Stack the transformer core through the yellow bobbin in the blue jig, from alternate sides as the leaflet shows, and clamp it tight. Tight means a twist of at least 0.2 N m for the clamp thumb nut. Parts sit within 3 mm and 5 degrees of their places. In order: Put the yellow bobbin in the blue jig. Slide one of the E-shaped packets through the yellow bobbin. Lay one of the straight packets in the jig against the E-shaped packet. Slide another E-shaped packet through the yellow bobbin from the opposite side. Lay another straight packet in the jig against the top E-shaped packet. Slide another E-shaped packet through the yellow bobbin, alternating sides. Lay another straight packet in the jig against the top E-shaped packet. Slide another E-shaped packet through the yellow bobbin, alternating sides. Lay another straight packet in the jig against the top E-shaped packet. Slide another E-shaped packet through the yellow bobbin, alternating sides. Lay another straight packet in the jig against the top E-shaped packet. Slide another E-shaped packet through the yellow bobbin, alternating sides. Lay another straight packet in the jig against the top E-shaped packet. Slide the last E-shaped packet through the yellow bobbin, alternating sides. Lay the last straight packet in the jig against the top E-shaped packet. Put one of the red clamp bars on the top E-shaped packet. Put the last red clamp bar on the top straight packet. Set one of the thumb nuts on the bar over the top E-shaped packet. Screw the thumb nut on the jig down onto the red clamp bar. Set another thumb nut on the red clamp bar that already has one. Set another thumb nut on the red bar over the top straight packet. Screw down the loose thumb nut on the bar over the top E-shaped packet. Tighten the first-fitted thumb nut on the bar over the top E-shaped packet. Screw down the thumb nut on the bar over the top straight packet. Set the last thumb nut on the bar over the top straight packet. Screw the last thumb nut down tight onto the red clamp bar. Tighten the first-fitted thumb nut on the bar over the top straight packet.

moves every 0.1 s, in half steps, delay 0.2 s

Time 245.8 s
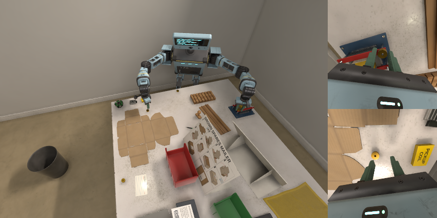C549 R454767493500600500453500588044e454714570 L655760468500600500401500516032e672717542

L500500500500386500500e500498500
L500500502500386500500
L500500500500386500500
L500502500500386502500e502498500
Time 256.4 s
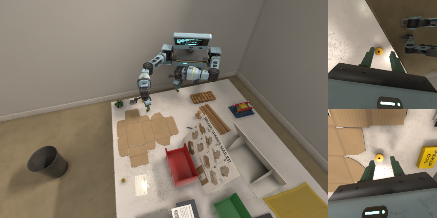C549 R455771489500600500453500588044e458716566 L531771552500600500552500585044e604714533

R500518496 L500518496
R500510498 L500512500
R500506500498500500464 L500506500500500500464
L500504500
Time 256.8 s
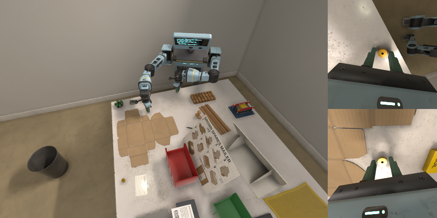C549 R455776487500600500453500588036e462719564 L531775550500600500552500585036e605717532

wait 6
L500500500
R500498500 L500498500
R500492500 L500490500
R500476500500498500500 L502474498500498500500
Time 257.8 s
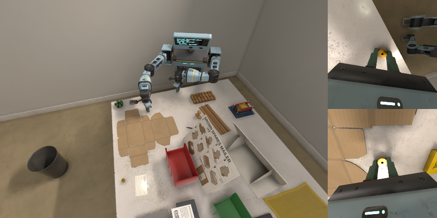C549 R455776487500600500453500588025e461719564 L531775550500600500552500585024e605717532

R502460506502496500500 L508460492500492500500e508470500
R507446522502486498500 L529454480500476496500
R510440541504476498500 L550454467502456492500
R515440563504464498500 L571464454503436490500
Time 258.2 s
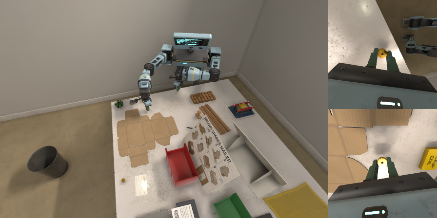C549 R455770488500600500450500587025e461716564 L532769549500600500548500588024e606714532

R520444579504456496500 L587474443501422488500
R523446593504450496500 L598478435501414486500e582476496
R527448602502448498500 L606478434501408484500e586474501
R526450608500448498500 L612480434499402484500
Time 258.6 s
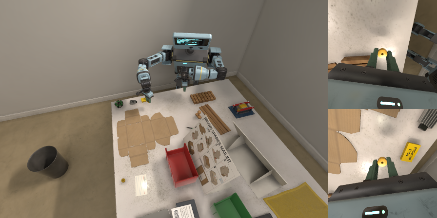C549 R458759500501600503431499572025e448710575 L546762540506600502506498600024e619709531

R526454608498450500500e448482579 L612482436497402486500
R525458599498454500500 L610482436497402486500e585484517
R521464587498460500500 L611482438499402486500e579484520
R515472563498472500500 L609482438497402486500e577488524
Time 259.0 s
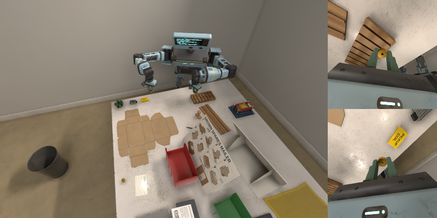C549 R465747525500600501407500537025e435705592 L573757524513599509431502572024e639705532

R510484541498484500500 L609484440495402488500e571490526
R505494520500492500500 L611484442495402488500e569496528
L611482446495402488500e563494529
L611486448495402488500e555494529
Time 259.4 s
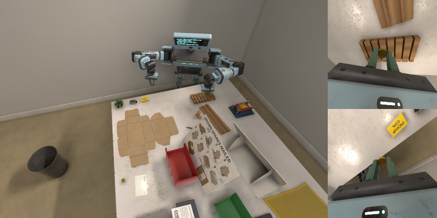C549 R468742538500600499402500519025e430704602 L598753510512598516401511505024e657702537

L611484450493402488500e551498529
L615484452493402488500e548498531
R500498500 L615484452493402488500e542498530
L613486454493402490500e535502524
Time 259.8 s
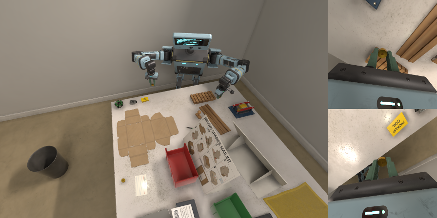C549 R468742538500600500402500519025e429704602 L619751501507598520420517443024e670702544

L615488456493402490500e531504522
L614490458491404489500e527500521
L614492458491402489500e521500519
L614496460489402489500e517502515
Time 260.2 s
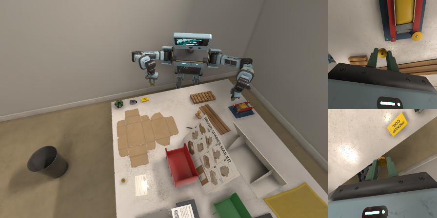C549 R468741538500600500402500519025e429704602 L648747489500599517492517402024e678702549

L614498462489404489500e512504509
L608502466488408491500e508504506
L600504471486414491500e508504504
L579508478488432491500e506506504
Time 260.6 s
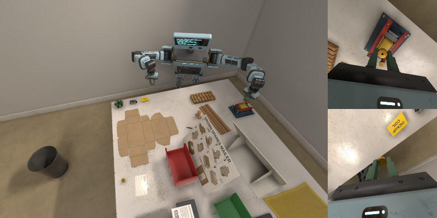C549 R468742538500600500402500519025e429704602 L673746481497600508562508422024e682702552

L555512485492454494500e502506500
L528512492496476498500
L510510497
L500506498
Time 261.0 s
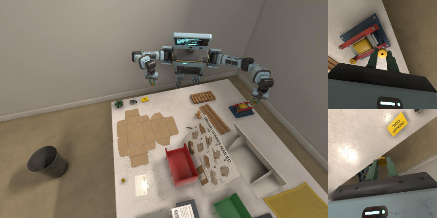C549 R468741538500600500402500519025e429703602 L688748477499600501590501457024e683703553

hold
hold
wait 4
L500504500
L498508498
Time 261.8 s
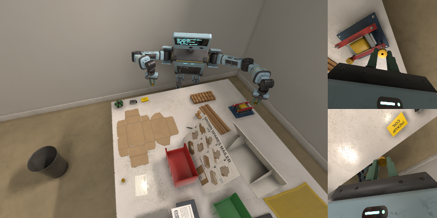C549 R468742538500600500402500519025e429703602 L689750477499600500591501458024e683704553

L498516498
L496518498
L498516498
L498512498
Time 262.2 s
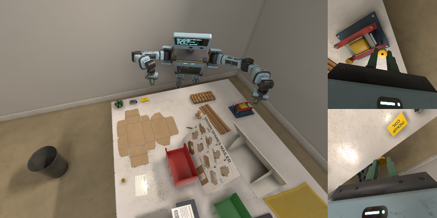C549 R468742538500600500402500519025e429703602 L688751476499600500591501458024e683705553

L498508500
L500508502
L502506502
L502506502
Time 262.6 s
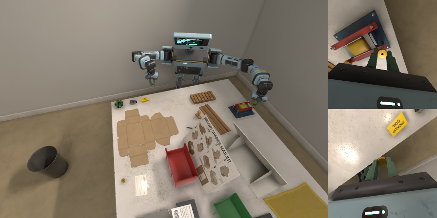C549 R468742538500600500402500519025e429703602 L688754476500600500591501458024e683706552

L502506504
L502508504
L500508500
L500510498
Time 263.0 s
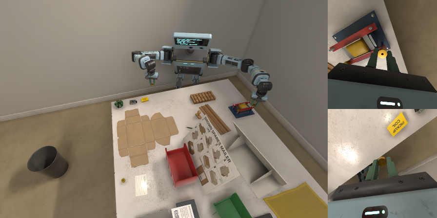C549 R468742538500600500402500519025e429703602 L688756477499600500591501458024e684707553

hold
hold
hold
L500502500
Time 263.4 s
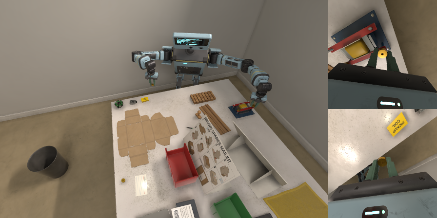C549 R468742538500600500402500519025e429703602 L688757477499600500591501458024e684707553

L500504500
L500506500
L500508500
L500508500
L502504500500506498500
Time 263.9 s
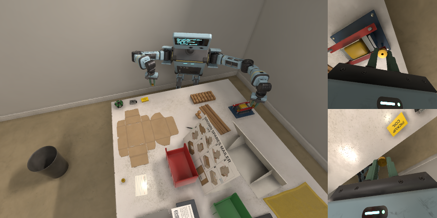C549 R468742538500600500402500519025e429703602 L688758477499600500591501458024e684708553

L502502500500548500500
L502502500500592500500e500500500
L502502500500610498500
L502502500500614500500
